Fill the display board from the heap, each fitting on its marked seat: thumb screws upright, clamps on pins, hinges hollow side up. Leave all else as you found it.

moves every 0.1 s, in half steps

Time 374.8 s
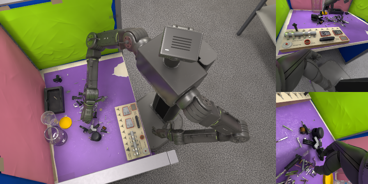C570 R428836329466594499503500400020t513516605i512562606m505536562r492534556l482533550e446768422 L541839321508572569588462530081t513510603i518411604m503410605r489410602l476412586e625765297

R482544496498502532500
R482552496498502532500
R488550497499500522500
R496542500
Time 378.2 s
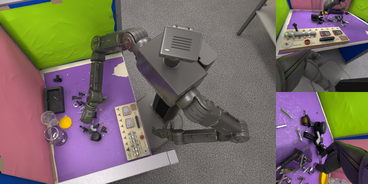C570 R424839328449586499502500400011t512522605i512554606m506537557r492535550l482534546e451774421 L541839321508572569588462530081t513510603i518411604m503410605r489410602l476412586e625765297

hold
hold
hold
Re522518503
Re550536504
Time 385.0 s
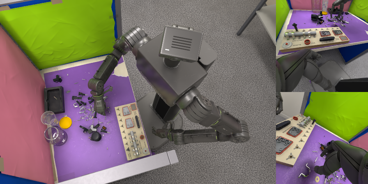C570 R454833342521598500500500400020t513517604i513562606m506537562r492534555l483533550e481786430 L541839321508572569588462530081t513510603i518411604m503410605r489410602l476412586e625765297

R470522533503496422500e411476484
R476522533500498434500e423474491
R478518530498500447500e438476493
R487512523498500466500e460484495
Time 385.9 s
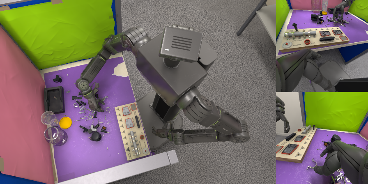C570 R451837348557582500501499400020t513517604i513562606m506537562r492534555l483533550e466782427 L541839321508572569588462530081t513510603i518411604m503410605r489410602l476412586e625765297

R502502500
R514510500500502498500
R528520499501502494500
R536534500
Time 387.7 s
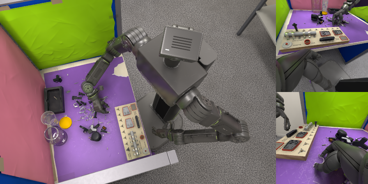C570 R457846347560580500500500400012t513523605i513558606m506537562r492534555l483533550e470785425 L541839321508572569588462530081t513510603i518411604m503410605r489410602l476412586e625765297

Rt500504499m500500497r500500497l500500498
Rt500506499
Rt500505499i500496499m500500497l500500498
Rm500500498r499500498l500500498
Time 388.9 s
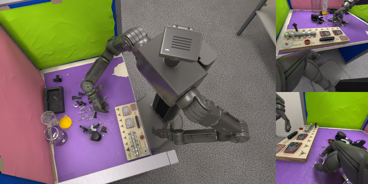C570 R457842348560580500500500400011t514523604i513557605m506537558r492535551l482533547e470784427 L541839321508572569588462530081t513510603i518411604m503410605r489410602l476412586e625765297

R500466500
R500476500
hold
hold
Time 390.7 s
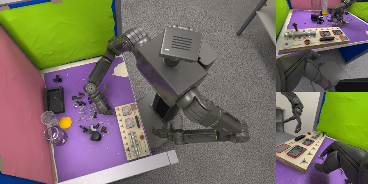C570 R464837341545589492527478406011t514523604i513557605m506537558r492535551l482533547e472785426 L541839321508572569588462530081t513510603i518411604m503410605r489410602l476412586e625765297

R560484449443442544500
R560484449442440546500
R560486449440440545500
R560486449440440545500
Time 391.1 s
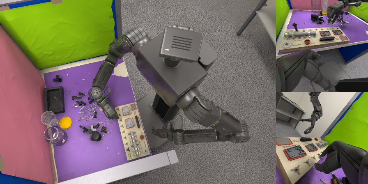C570 R473835332528593476561463429011t514523604i513557605m506537558r492535551l482533547e474787423 L541839321508572569588462530081t513510603i518411604m503410605r489410602l476412586e625765297

R560486449440440545500t500506499m500500499l500501499
R560488451440440545500r499500499
R558488450440440545500
R558488450440440545500i501494499
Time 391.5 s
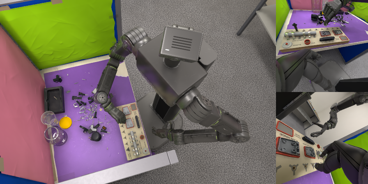C570 R482833323517587454587465465011t513523605i513557605m506537557r491535551l482534546e475789418 L541839321508572569588462530081t513510603i518411604m503410605r489410602l476412586e625765297

R556488450443440544500
R554490450444442544500
R552494454447446542500
R545496457451450537500
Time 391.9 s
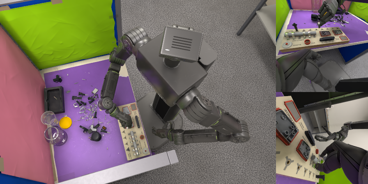C570 R490831315515574434598482503011t513523605i513557605m506537557r491535550l482534546e475791412 L541839321508572569588462530081t513510603i518411604m503410605r489410602l476412586e625765297

R538502464458458531500
R527514475469468523500
R518524484480480516500t499504499i500495499
R509522493
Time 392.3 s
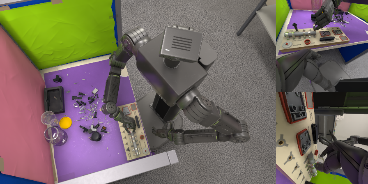C570 R495832310519563424597499524011t513523605i513557605m506537557r491535550l482534546e475792407 L541839321508572569588462530081t513510603i518411604m503410605r489410602l476412586e625765297

hold
R502506500
Rt501505499
hold
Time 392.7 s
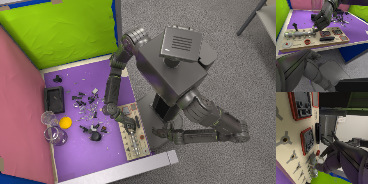C570 R496834309520561424597501526011t513523605i512557605m506537557r491535550l482534546e475792406 L541839321508572569588462530081t513510603i518411604m503410605r489410602l476412586e625765297

hold
R500502502500500498500
R502504504499500494500
R501508506499500492500
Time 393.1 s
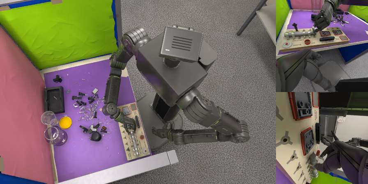C570 R496834309520561424597500526011t513523605i512557605m506537557r491535550l482534546e475792406 L541839321508572569588462530081t513510603i518411604m503410605r489410602l476412586e625765297

R502512504
R502512504
R500512502
R500512502
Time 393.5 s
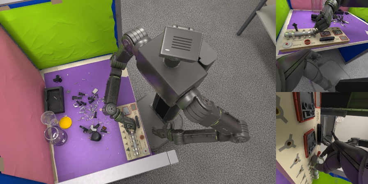C570 R496836310522560423597498526011t513523605i512557605m506537557r491535550l482534546e476793406 L541839321508572569588462530081t513510603i518411604m503410605r489410602l476412586e625765297

R500512500
R500514500
R500514502
R500512502
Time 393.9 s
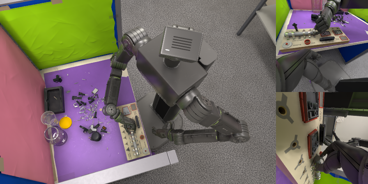C570 R496838310522560423597498526011t513523605i512557605m506537557r491535550l482534546e476793406 L541839321508572569588462530081t513510603i518411604m503410605r489410602l476412586e625765297

R500512502
R500510502
hold
hold
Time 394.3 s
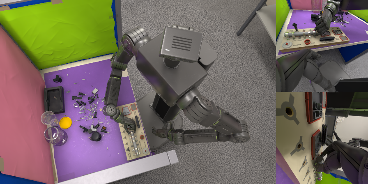C570 R496840310522560423597498526011t513523605i512557605m506537557r491535550l482534546e477793405 L541839321508572569588462530081t513510603i518411604m503410605r489410602l476412586e625765297

hold
hold
hold
Rt501504499i501497499
Rt500501500i500499500
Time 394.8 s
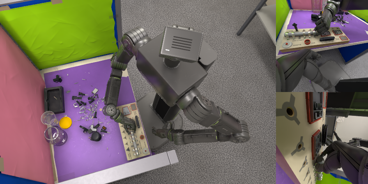C570 R496840310522560423597498526011t512523605i513557605m506537557r491535550l482534546e477793405 L541839321508572569588462530081t513510603i518411604m503410605r489410602l476412586e625765297

Rt500499500i500501500
Rt500498500i500501500
Rt500498500i500502500
Rt500497500i500502500
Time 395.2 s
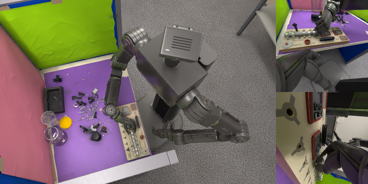C570 R496840310522560423597498526014t512521605i512559605m506537557r491535550l482534546e477793405 L541839321508572569588462530081t513510603i518411604m503410605r489410602l476412586e625765297

Rt501495500i500504500m500500501r500500501l500500501
Ri500503500m500500503r500499502
Rm500500504r500499503
Rt500499500m500500504l500500501
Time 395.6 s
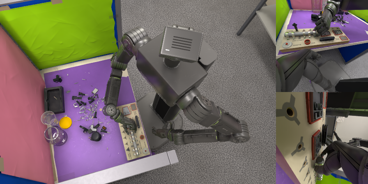C570 R496840310522560423597498526020t513517605i512562605m506536560r491534553l481534547e477793405 L541839321508572569588462530081t513510603i518411604m503410605r489410602l476412586e625765297

Rl500500501
Rr500500502l500500501
Rl500500501
hold
R500498502r500500501l501500501
R499484506
R497466512500502500500m499500501
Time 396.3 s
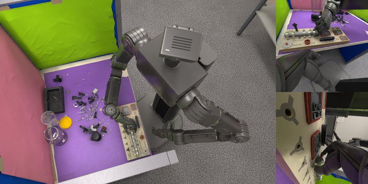C570 R496839310522560423597498526020t513517605i512562605m506536562r491534555l482534549e476793405 L541839321508572569588462530081t513510603i518411604m503410605r489410602l476412586e625765297

R492446519504508498500
R485430524510516499500l500499501
R474428529522530499500e494486550
R464432534530544498500
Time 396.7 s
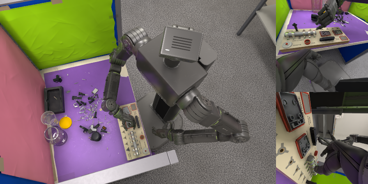C570 R493829314514566426599496516020t513517605i513562605m505536562r491534555l482533550e475791411 L541839321508572569588462530081t513510603i518411604m503410605r489410602l476412586e625765297

R458442533536550498500
R456450533534550498500
R461460528530542498500
R467468524524534499500
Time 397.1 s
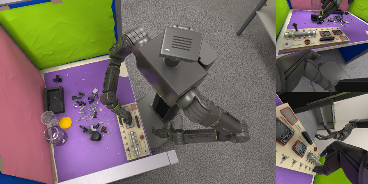C570 R486822319498578438599494490020t513517605i513562605m505536562r491534555l482533550e474789418 L541839321508572569588462530081t513510603i518411604m503410605r489410602l476412586e625765297

R478480516516524500500
hold
hold
hold
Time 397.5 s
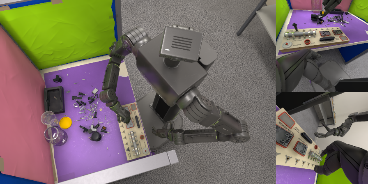C570 R484820321493581442598495482020t513517605i513562605m505536562r491534555l482533550e474788420 L541839321508572569588462530081t513510603i518411604m503410605r489410602l476412586e625765297

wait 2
R494504503502502498500
R466520516515514492500
R415550540535538480500
R350578573559568463500
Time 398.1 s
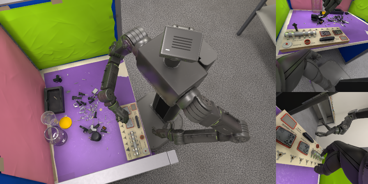C570 R480823323493585448597493475020t513517605i513562605m505536562r491534555l482533550e473788421 L541839321508572569588462530081t513510603i518411604m503410605r489410602l476412586e625765297

R289592614575600446500
R245582649582630433500e439454539
R226554675579648427500e434444545
R233518684565654427500e437440543
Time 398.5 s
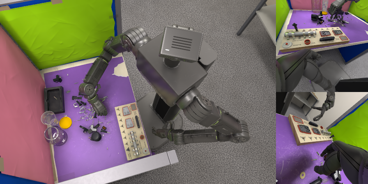C570 R446837343505599489562488422020t513517605i513562605m505536562r491534555l482533550e465782426 L541839321508572569588462530081t513510603i518411604m503410605r489410602l476412586e625765297

R267488670548642435500e447444538
R321474638530616449500e460454532
R386474593516578468500
R440482551
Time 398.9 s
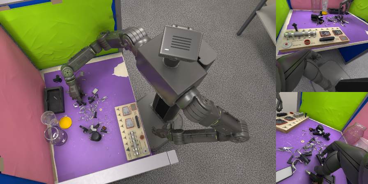C570 R416835366532595497498498400020t513517605i513562605m505536562r491534555l482533550e458775431 L541839321508572568588462530081t513510603i518411604m503410605r489410602l476412586e625765297

R475490521505518495500
R491496507
hold
hold
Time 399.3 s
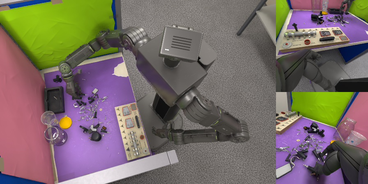C570 R412834369534594497490500401020t513517605i513562605m505536562r491534555l482533550e457773431 L541839321508572569588462530081t513510603i518411604m503410605r489410602l476412586e625765297

hold
R513514506500502500500t500505500i500495500
R523530511500504500500i500494500
R532546516t500505500i500494500
R530554516500504500500t500503499i500496499
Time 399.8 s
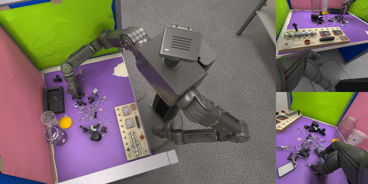C570 R415837370534594496488500401013t513521605i513558606m505536562r491534555l482533550e459774432 L541839321508572569588462530081t513510603i518411604m503410605r489410602l476412586e625765297

R525554513t500506499i500494499m500500498r500500498l501500499
R515548508t500501500i500498500m501500500r501500500l501500500
R508532503t500503499i500495499m500500498r500500499l500500499
Rt500498500i500502500m500500501r500500501l500500501
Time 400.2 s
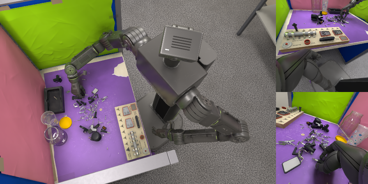C570 R418845372535594496487500401008t513524604i513554605m505536562r492533555l482533549e462777431 L541839321508572568588462530081t513510603i518411604m503410605r489410602l476412586e625765297

hold
R500502500t500498501
hold
Rt500502500i500498500
Rt500504499i501495499m500500498r500500498l500500498
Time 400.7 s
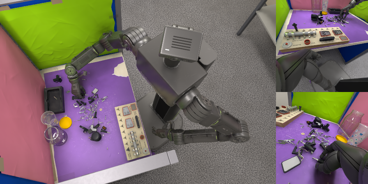C570 R418846372534594496487500401009t513524604i513555605m505536562r492533556l482533550e462777431 L541839321508572569588462530081t513510603i518411604m503410605r489410602l476412586e625765297

Rt500505499i501494499m500500497
R502500500t500505499r500500497l501500498
Rm500500497l501500498
Rt500503499i500498499m500500497r500500498
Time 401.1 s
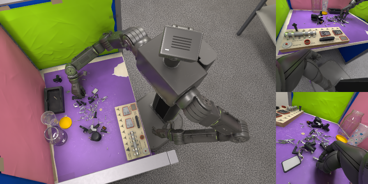C570 R418846372534594496487500401003t514528603i514550604m505536559r492533553l482533548e462777431 L541839321508572568588462530081t513510603i518411604m503410605r489410602l476412586e625765297

Rt499501500i499499500r500500498l500500498
hold
R499488490500502500500t500500501i500500501r500501500l500501500
R499474474502506498500t500499500i501500500m500500501r500500501l500500501
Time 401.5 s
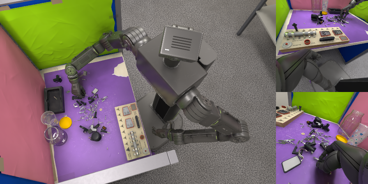C570 R418846372534594496487500401003t513528604i513550605m505536557r492533551l482533546e462777431 L541839321508572569588462530081t513510603i518411604m503410605r489410602l476412586e625765297

R496454449504514496500i501501500
R497436427509522495500
R495424407511534495500
R497416389515546494500t500498500i499501500m500500501r500500501l500500501
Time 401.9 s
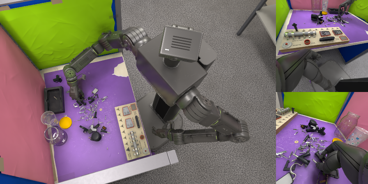C570 R417838362536593496478505403004t513527604i514551605m505536558r492533552l482533547e460776430 L541839321508572568588462530081t513510603i518411604m503410605r489410602l476412586e625765297

R500418381519562494500t500497500i499503500m500500502
R504424378523578495500t500497501m500499503r500500502l500500501
R511436391523590495500t499497501i499503501m500500502l500500501
R517450405520598498500i499502501m500500502l500500501e521542444
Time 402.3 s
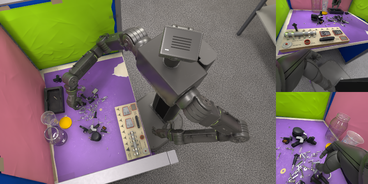C570 R417826344537593495446517418008t513524604i513554605m505536560r492533554l482533548e458778425 L541839321508572569588462530081t513510603i518411604m503410605r489410602l476412586e625765297

R526468431514602502500t500499500r500500501l500500501
R534484452509604505500i500501500m500501502r500501501l501500501
R547504481501604510500
R558522507494600515500
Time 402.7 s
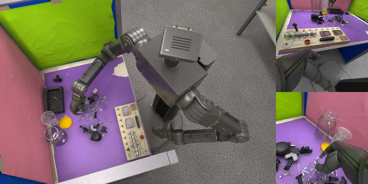C570 R422823335530594483412521458010t513523604i513556605m505537562r492534555l482533549e466786418 L541839321508572569588462530081t513510603i518411604m503410605r489410602l476412586e625765297

R564538534485590522500l500500501
R568550554479574526500
R565554560479556528500
R555552559481538524500
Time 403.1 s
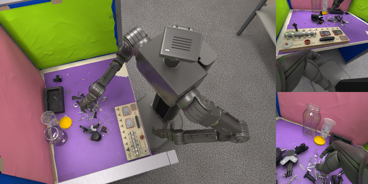C570 R431829340508594466400508498011t513523604i513556605m505537563r492534555l482533550e488792421 L541839321508572569588462530081t513510603i518411604m503410605r489410602l476412586e625765297

R539540543486524518500
R523526527
hold
hold
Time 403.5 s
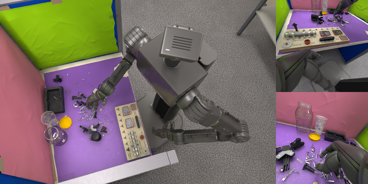C570 R435834345497591460400500508011t513523604i513556605m505537563r492534555l482533550e501791425 L541839321508572569588462530081t513510603i518411604m503410605r489410602l476412586e625765297

hold
hold
R507514491512500497500
R514530482523500497500
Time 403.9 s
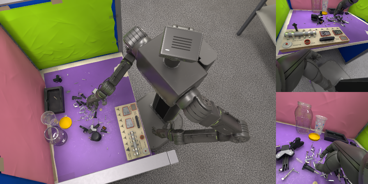C570 R436835345496592460400500508011t513523604i513556605m505537563r492534555l482533550e501791424 L541839321508572569588462530081t513510603i518411604m503410605r489410602l476412586e625765297

R519544474529500497500
R519552472529498497500
R514550480520498498500e495512461
R507544489
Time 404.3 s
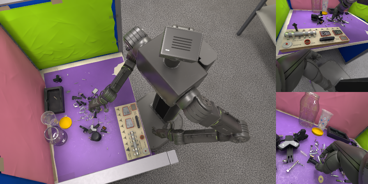C570 R438842341498597474400500508011t513523604i513556605m505537563r492534555l482533550e501794416 L541839321508572569588462530081t513510603i518411604m503410605r489410602l476412586e625765297

R502530496
hold
hold
hold
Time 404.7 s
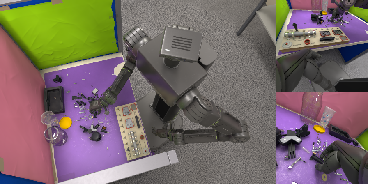C570 R439846341498597476400500508011t513523604i513556605m505537563r492534555l482533550e500794415 L541839321508572569588462530081t513510603i518411604m503410605r489410602l476412586e625765297

hold
Rt500504500i500495500
hold
Ri500494500
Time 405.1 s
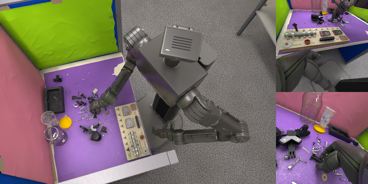C570 R439846341498597476400500508006t513526604i513554606m505537563r492534555l482533550e500794415 L541839321508572569588462530081t513510603i518411604m503410605r489410602l476412586e625765297

Rt500503500i501493499
Rt500503500i501493499
Rt500503500i501494500
Rt499500500i500499500
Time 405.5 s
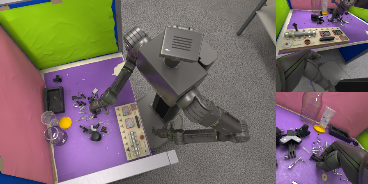C570 R439846341498597476400500508002t513528604i513549606m505537563r492534555l482533550e500794415 L541839321508572569588462530081t513510603i518411604m503410605r489410602l476412586e625765297

Rt500504499i501495498m500500498r500500499l500500499
Rt501506498i501494497m500500497r500500497l500500498
Rt501508498i501492498
Ri501493498m500500497l501500498
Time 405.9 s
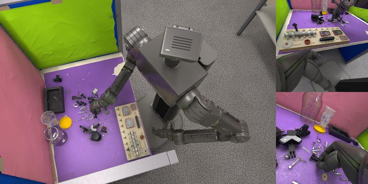C570 R439846341498597476400500508002t513528604i514548605m505537560r492534553l482533548e500794415 L541839321508572569588462530081t513510603i518411604m503410605r489410602l476412586e625765297

Rm500500497r500500498l501500498
Rr500500498
Rm500500497r500500498l500500498
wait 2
R500498500m500500499r500501499l500501499
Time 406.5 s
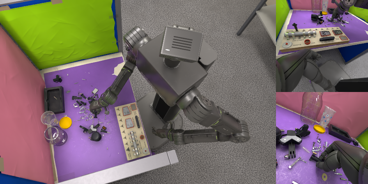C570 R439846341498597476400500508002t513528604i514548605m505537556r492534550l482533546e500794415 L541839321508572569588462530081t513510603i518411604m503410605r489410602l476412586e625765297

R500494500
R500486500
R500476500t500505499i500496499
R500466502m500500501
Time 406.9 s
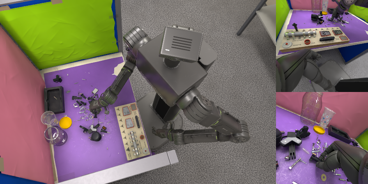C570 R439844341498597476400500508002t513528604i513548606m505537555r492535550l482534545e500794415 L541839321508572569588462530081t513510603i518411604m503410605r489410602l476412586e625765297

R500462502l500500501
R498466502r499500501
R498478502
hold
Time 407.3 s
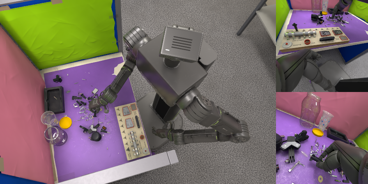C570 R439839341498597476400500508002t513529605i513549606m505537556r491535550l482534546e500794416 L541839321508572569588462530081t513510603i518411604m503410605r489410602l476412586e625765297

R500496500
R500498500
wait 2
R495494491495496511500
R490490483489490525500
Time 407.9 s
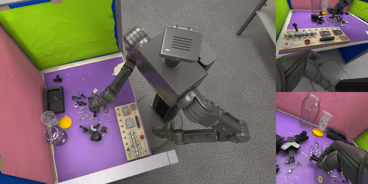C570 R438838340497597476400499507002t513529605i513549606m505537556r491535551l482534546e500794416 L541839321508572569588462530081t513510603i518411604m503410605r489410602l476412586e625765297

R485484470481482542500e506494519
R479478459475474557500
R474472447470466569500
R473468436467458577500
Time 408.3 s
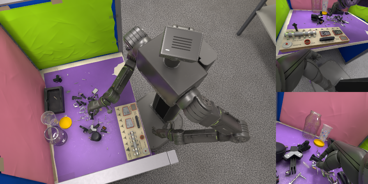C570 R434835335476590464404473498002t513529605i513549606m505537556r491535551l482534546e502794418 L541839321508572569588462530081t513510603i518411604m503410605r489410602l476412586e625765297

R474468427469448579500e506504485
R477470421475440578500t501505498i501494498e463504488
R482474415484428571500t501507498i501492498e399496502
R488478416497420560500t501508498i501491497r500500499l500500499
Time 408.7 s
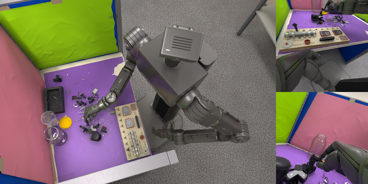C570 R429829322455568442426435481001t513529604i513548606m505537556r491535551l482534546e498794416 L541839321508572569588462530081t513510603i518411604m503410605r489410602l476412586e625765297

R496484429515414542500m500500499
R504490450533414526500i501492497
R519494474545424507500r500501499e473494503
R532498500553436494500e557518479
